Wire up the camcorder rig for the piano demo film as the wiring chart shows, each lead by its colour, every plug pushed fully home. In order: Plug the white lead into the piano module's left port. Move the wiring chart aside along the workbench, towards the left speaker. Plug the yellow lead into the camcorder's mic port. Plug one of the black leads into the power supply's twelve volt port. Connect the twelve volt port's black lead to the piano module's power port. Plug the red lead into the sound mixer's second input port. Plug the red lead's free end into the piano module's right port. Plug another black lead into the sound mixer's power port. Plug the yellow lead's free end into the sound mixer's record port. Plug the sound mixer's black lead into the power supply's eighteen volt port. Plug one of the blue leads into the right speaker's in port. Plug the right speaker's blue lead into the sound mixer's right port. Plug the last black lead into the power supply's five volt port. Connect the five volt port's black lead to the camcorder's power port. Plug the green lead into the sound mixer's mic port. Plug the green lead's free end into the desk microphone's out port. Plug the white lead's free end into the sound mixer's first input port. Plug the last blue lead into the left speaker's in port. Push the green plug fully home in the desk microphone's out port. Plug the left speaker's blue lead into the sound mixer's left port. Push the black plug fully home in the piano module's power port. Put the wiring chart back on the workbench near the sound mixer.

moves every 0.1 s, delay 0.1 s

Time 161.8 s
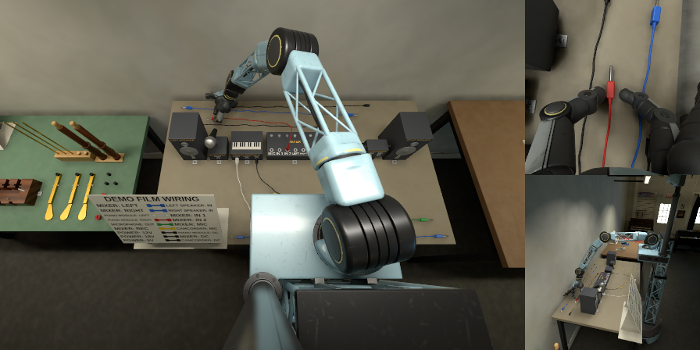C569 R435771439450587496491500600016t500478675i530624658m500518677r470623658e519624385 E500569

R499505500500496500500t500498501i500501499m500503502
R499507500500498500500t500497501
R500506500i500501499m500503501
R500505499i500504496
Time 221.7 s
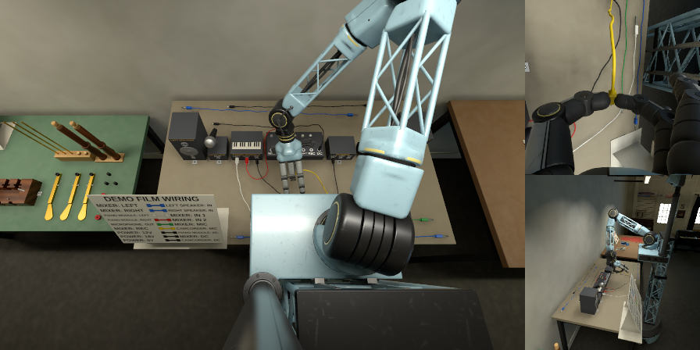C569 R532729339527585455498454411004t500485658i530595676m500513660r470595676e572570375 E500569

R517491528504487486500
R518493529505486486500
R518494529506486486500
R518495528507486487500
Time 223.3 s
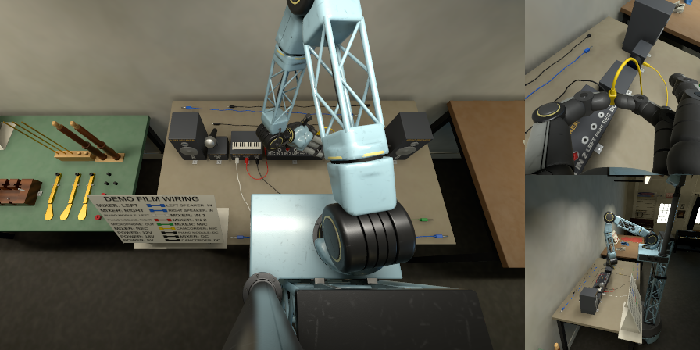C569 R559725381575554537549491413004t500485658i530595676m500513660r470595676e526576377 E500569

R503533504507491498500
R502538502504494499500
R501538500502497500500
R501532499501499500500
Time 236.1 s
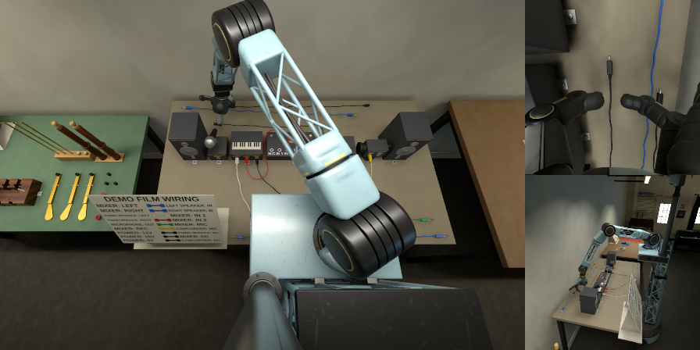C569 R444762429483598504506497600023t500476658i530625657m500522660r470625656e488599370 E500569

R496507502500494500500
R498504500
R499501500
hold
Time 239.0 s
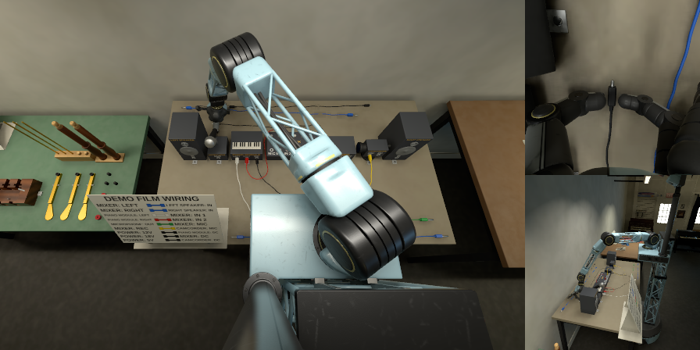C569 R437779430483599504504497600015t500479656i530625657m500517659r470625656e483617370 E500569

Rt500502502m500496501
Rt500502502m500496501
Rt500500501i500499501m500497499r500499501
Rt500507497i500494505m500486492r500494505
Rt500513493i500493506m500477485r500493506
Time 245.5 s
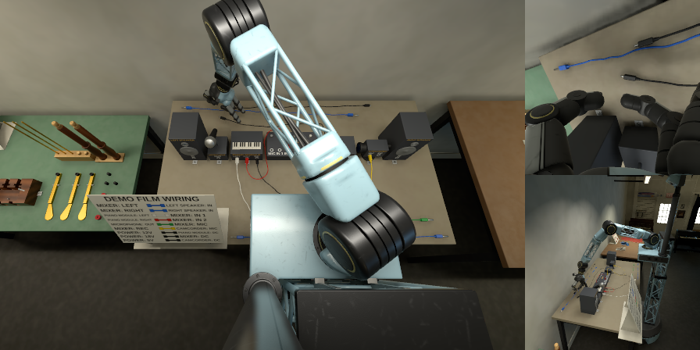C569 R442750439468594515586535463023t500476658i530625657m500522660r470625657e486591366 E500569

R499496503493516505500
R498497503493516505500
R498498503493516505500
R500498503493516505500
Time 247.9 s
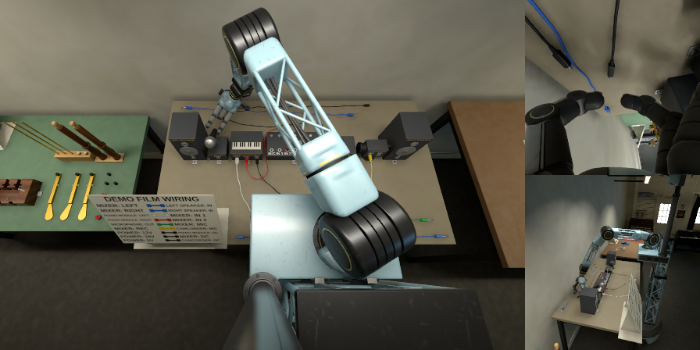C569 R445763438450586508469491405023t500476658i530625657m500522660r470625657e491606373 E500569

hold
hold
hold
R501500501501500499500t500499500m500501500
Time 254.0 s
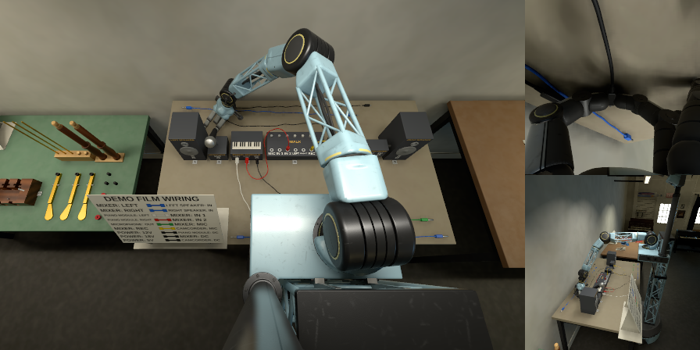C569 R443776439468594515442493419005t500483656i530616665m500512659r470611667e531626387 E500569

R490486506497502502500t500511494i500492505m500479487r500492505
R485490509495504503500t500508496i500492505m500484491r500492505
R480494510494504505500t500506497i500493505m500487493r500491504
R481502509495504505500i500493504r500494503
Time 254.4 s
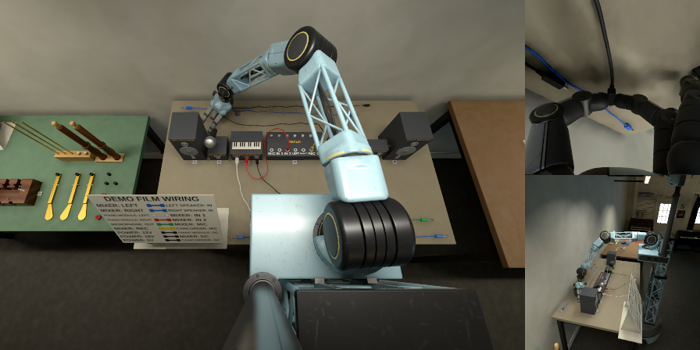C569 R437771442466593511439487422005t500483656i530606671m500512660r470601674e533631387 E500569

R485508508496504504500t500508496i500497502m500486491r500496502
R490512505497502503500t500510495i500500499m500483489r500497501
R495513502t500507497i500500499m500487493
R499510500500501501500i500499500
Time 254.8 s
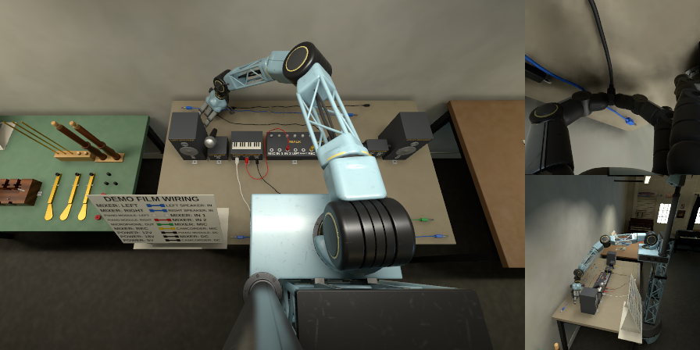C569 R432773445462592507437480425006t500483657i530602674m500512660r470595676e533640386 E500569

R500505500t500505498i500498501m500490495
R500503500500500500500t500502499i500500501m500496498
R500501500t500500499i500501500m500500499
Rt500499500m500500499
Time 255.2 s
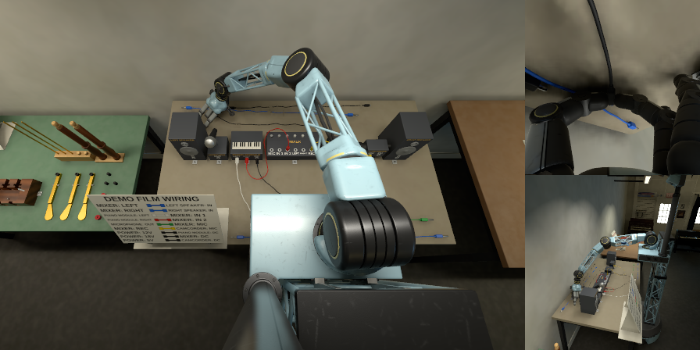C569 R431776445461592507437479426007t500482657i530602674m500513661r470594676e532643385 E500569

Rm500500499
Rt500499500
Rt500496500m500502500
Rt500492500i500508495m500508499r500511495
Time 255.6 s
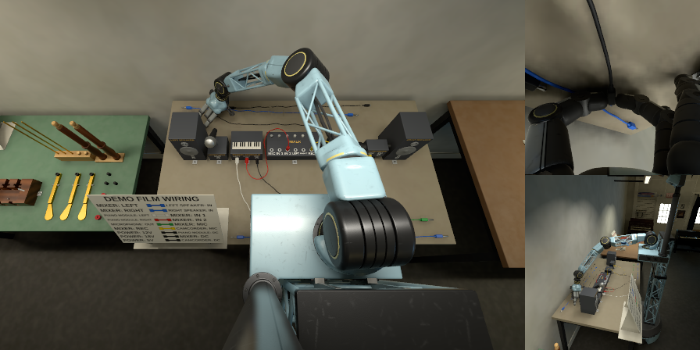C569 R431776445461592507437479425009t500481657i530602674m500514660r470594676e532643385 E500569

Rt500490501i500512492m500510500r500520489
Ri500517488m500506500r500520488
Ri500513490r500516489
Rt500498502i500510492r500512491
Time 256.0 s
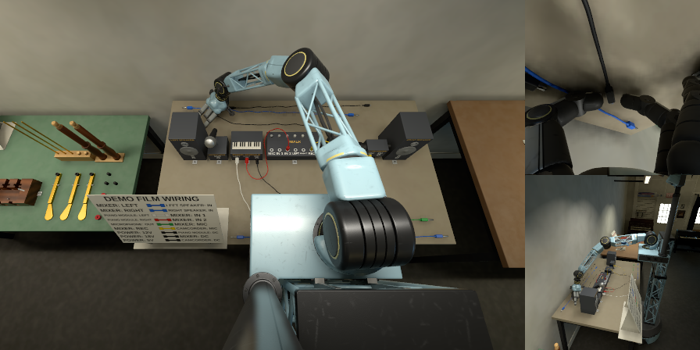C569 R431776445462592507437479425026t500473657i530616664m500523660r470614666e532643385 E500569

Ri500506495r500508493
Rt500500502r500505496
Rt500500501i500502498
Rt500501501
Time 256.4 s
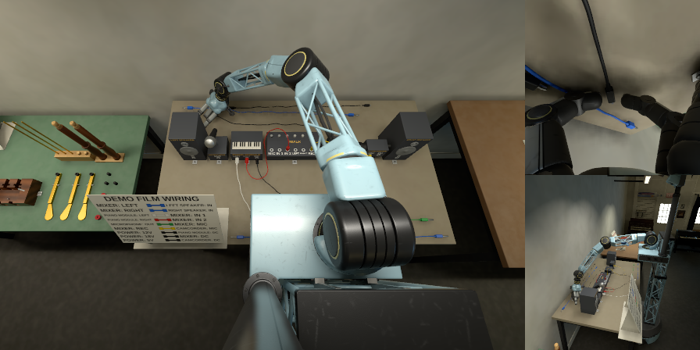C569 R431776445462592508436480425026t500473658i530624658m500523660r470624657e532643386 E500569

Rt500501501
Rt500501501
R499498499
R499493500t500501500
R499485502501500501500
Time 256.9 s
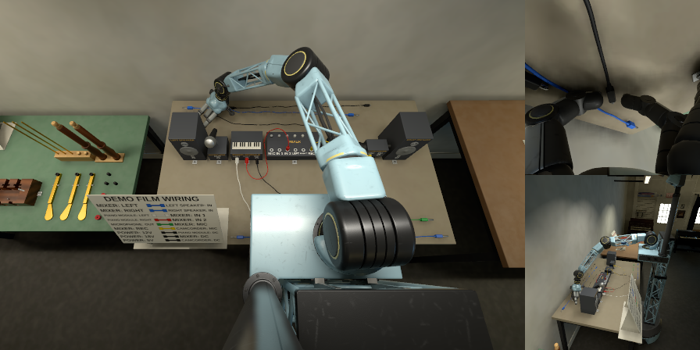C569 R431775445462592508436480425025t500474659i530624657m500523660r470625657e532642386 E500569

R498478504503500501500t500501499
R498475505506501502500
R499477504508501502500
R501482501509501503500
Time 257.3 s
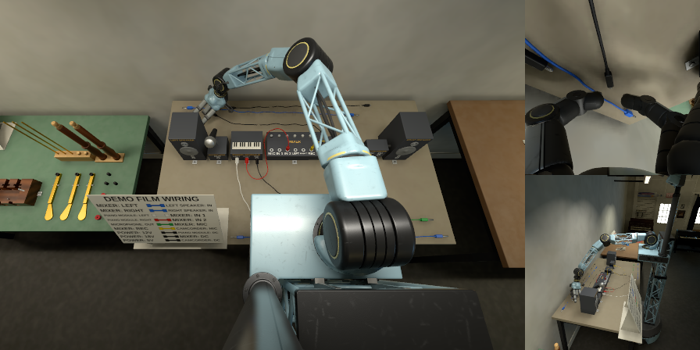C569 R430767447460591514436483425024t500475658i530624657m500523660r470625657e532629387 E500569

R501488497509501503500
R501494495507501502500
R501497496505501501500
R501501498
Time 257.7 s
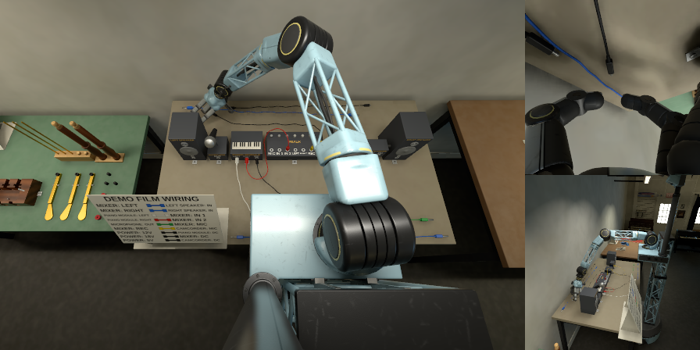C569 R431762446457587525435490424024t500475658i530624657m500523660r470625657e523615386 E500569

R501504499501500500500
hold
hold
hold
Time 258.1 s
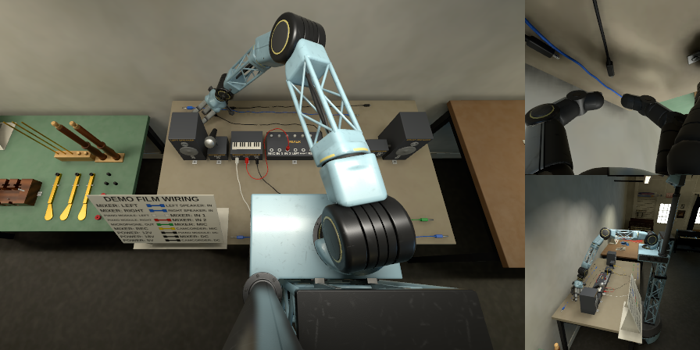C569 R431763446457586526435490424024t500475658i530624657m500523660r470625657e521615385 E500569

hold
R500504499500498500500
R500509499500496500500
R502515499500494500500
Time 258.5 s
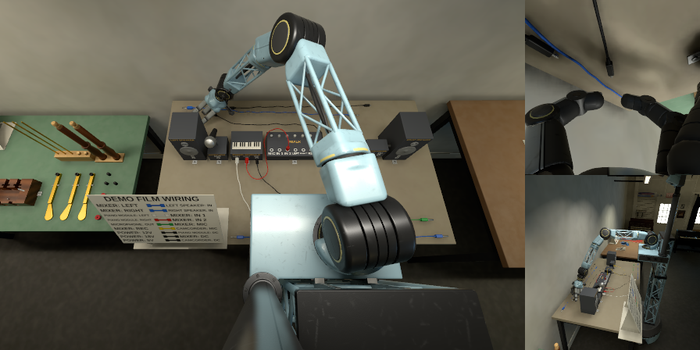C569 R431765445456586525437491423024t500475658i530624657m500523660r470625657e524618386 E500569

R502519499500492500500
R501522499500491501500
R501522499500492501500
R502518499
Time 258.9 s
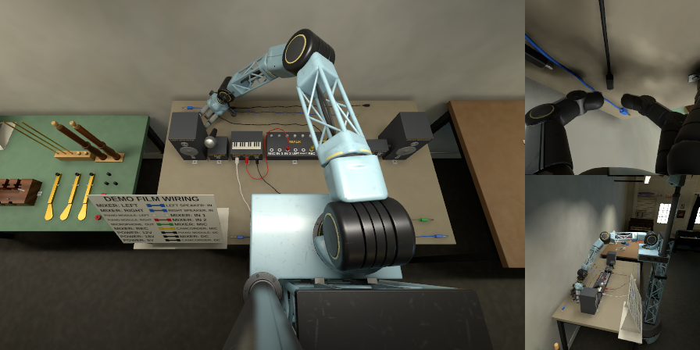C569 R431773445454586520446491416024t500475658i530624657m500523660r470625657e536636387 E500569

R500513499500498500500
R500509500
R501506500
hold
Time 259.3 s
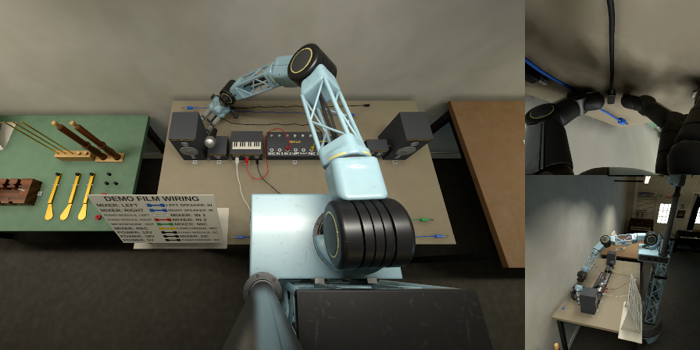C569 R431777445453586519449491414023t500476657i530624657m500523660r470625657e536640387 E500569

R500505498
Rt500498503
R500505498499500501500
Rt500497503
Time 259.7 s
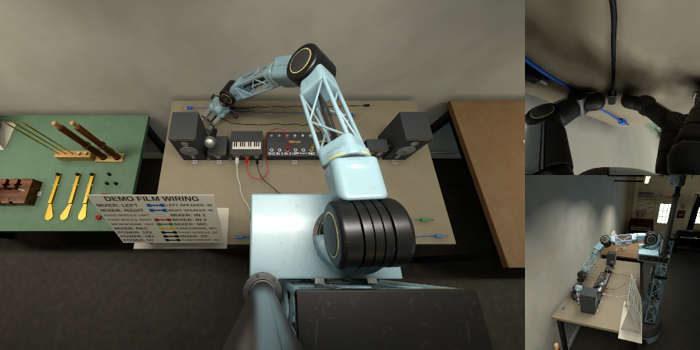C569 R431777445454586519449492414022t500477656i530625657m500523660r470625657e536640387 E500569

hold
R500505498t500499503m500498500
R500505499t500499501m500498499
R501505499t500503499i500496504m500492496r500498502
R501505499t500508497i500493506m500483492r500495505
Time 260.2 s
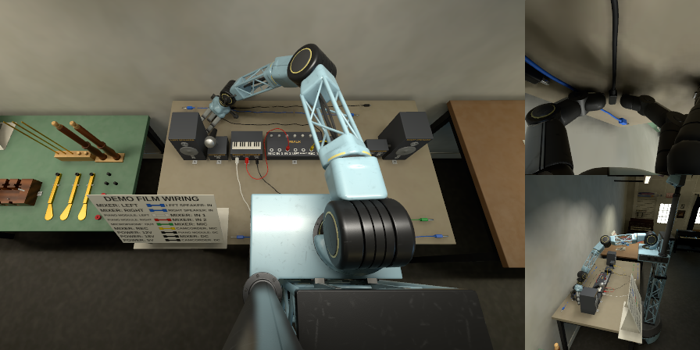C569 R431777446453586519449492414017t500479656i530625657m500519659r470624658e536640387 E500569

Rt500514493m500476486r500492507
Rt500516493i500493506m500478487r500492507
Rt500517492i500492506m500479488r500492506
R500502499t500517492r500492506
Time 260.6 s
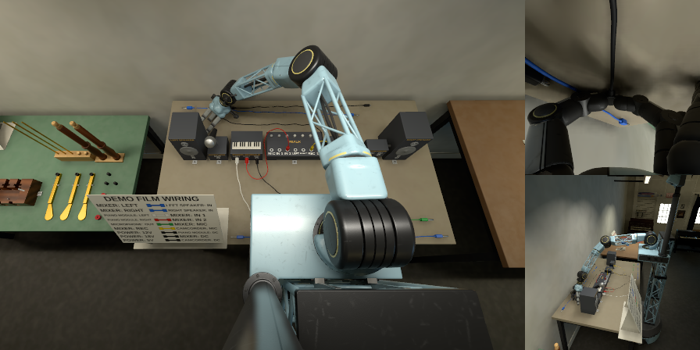C569 R432777446453586518449491414006t500482656i530622659m500512656r470615665e537642387 E500569

R500500499t500517491i500492506m500477486r500493505
R502495499t500518490i500492506m500476485r500494504
R505488500t500518490i500492506m500475484r500498501
R511480501501502500500t500518489i500492506r500498501
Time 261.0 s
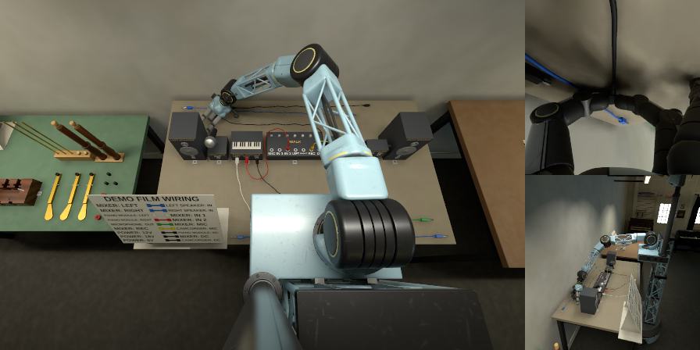C569 R433776445453586518449490415005t500484657i530616664m500512658r470607671e539640386 E500569

R519476500500503501500t500515491i500492505m500478487r500496502
R528473500499504501500t500512493i500492505m500483490r500493504
R538474501498506502500t500510494i500492505m500485492r500493504
R544474501498507502500t500509495i500492505m500487493
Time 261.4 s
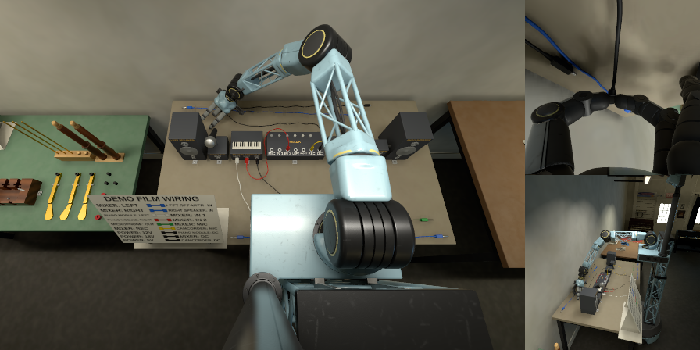C569 R444764446452585521443489418005t500484657i530605671m500513659r470601674e546622388 E500569

R548476500498506502500t500511494i500491504m500484491e531464499
R549477500498506502500t500513493i500494503m500481489r500499500e535468497
R551479501498506502500t500514491i500496502m500479487
R552480501498505501500t500516489i500497501m500476484
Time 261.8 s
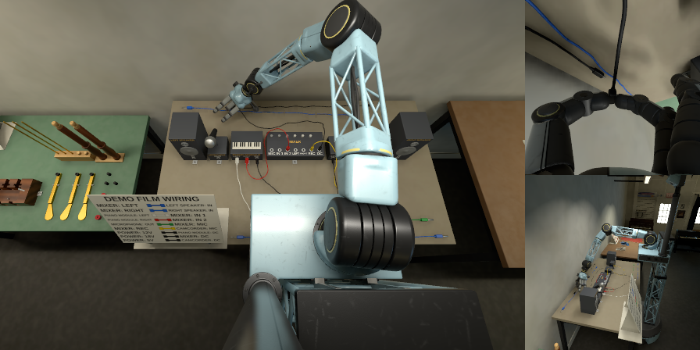C569 R466754446452584524436485425005t500484658i530596676m500513659r470599675e560607387 E500569

R551480500498504501500t500518488m500473482r500498501
R551480499499504502500i500499500
R552481499499505502500t500519488m500472481
R551482498498505502500
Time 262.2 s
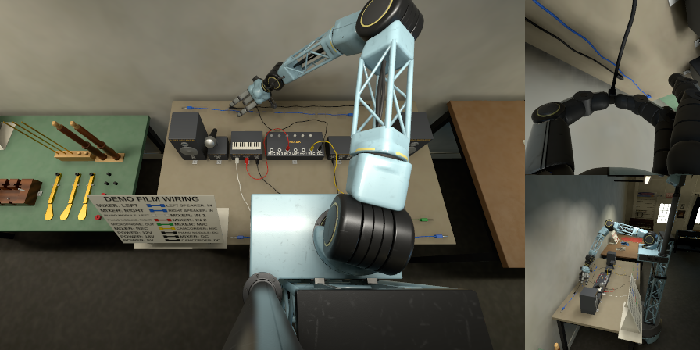C569 R488745446452584526431483430005t500484658i530594676m500513659r470597676e580599382 E500569

R551482498498504502500
R553483498499504502500
R553483497499504502500
R551484495498504502500
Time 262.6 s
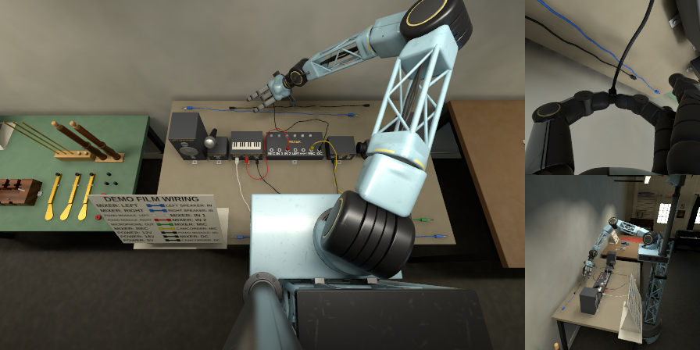C569 R507739445452583528428480434004t500485658i530594676m500513659r470597676e598597376 E500569

R552484495498505502500
R552485494498505502500
R551485493499505502500
R551486490499504503500
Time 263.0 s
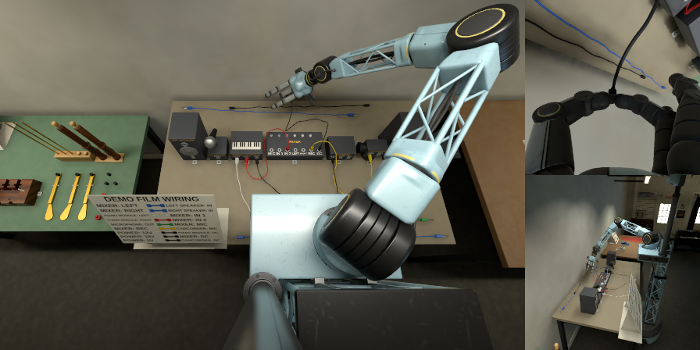C569 R533731442452582530423476441004t500485658i530594676m500513659r470597676e626598359 E500569

R552486489499504503500
R552486486498505503500
R550487484498506503500
R549488482498506503500
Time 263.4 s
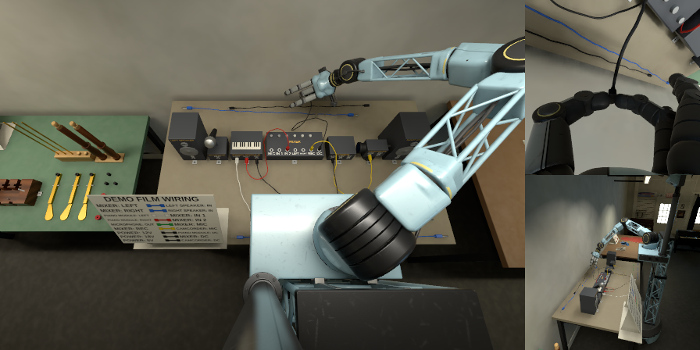C569 R555725437451581532420472447004t500485658i530594676m500513659r470597676e645600341 E500569

R548489478498506503500
R546489474498506503500
R543490469498506503500
R539492465498507503500
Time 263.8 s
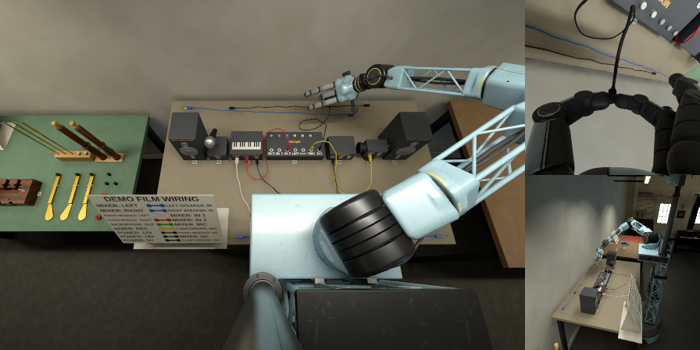C569 R575720426451580535416468456004t500485658i530594676m500513659r470597676e659599320 E500569

R536494461498507504500
R531496456498507504500t500517488m500474482r500499500
R527498453498507504500t500518488m500473482
R522502450498507504500t500519487m500472480r500499500
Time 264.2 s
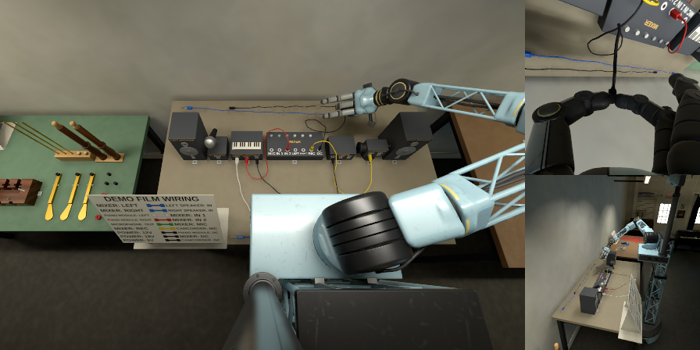C569 R589718407451578539414462467004t500485658i530594676m500513659r470595676e667597298 E500569

R518505449498507504500r500499500
R514508449498507505500t500517488m500474482r500498500
R511513449497508505500t500516489i500499501m500476484
R507519449497508505500t500514491m500479487r500499501
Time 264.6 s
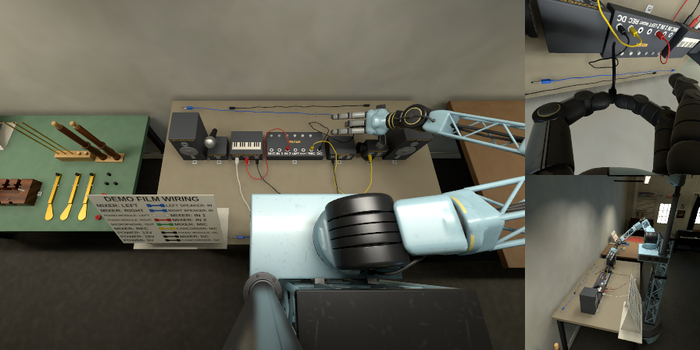C569 R596721385450576542413455478004t500485658i530594676m500513659r470593676e671596276 E500569

R505523452497507505500t500511493i500496501m500484490r500497501
R503530456498507505500t500509495i500498501m500486493r500498501
R503536461498507505500i500501500r500501500
R501543469497507504500i500502499m500486492
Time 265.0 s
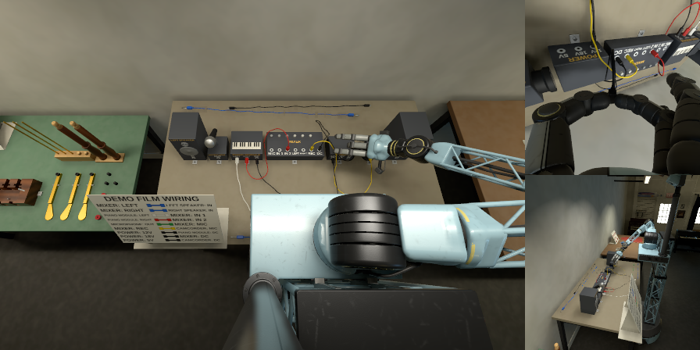C569 R597734366450573546415448489004t500485658i530592677m500513660r470592677e673605260 E500569

R500547475497507504500t500510494i500502499m500485491
R500550483497506504500
R501550488498505503500t500509494i500501500
R501547494499503501500t500511493m500483489
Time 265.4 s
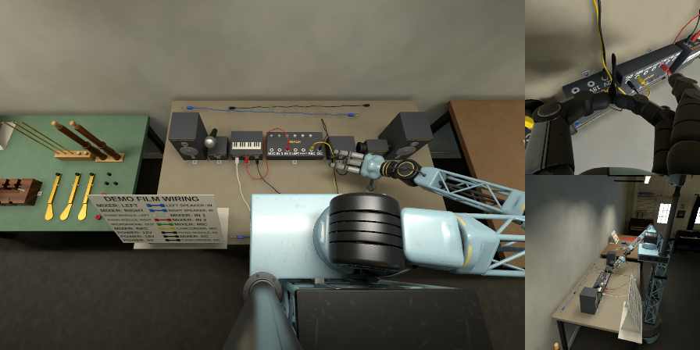C569 R598755358449572548418443498004t500485658i530594677m500513660r470594677e674624254 E500569

R500542500499502500500t500512492m500481487
R499533502t500514491m500478485r500501499
R500524503t500516489m500475483
R500515503t500518488m500473481
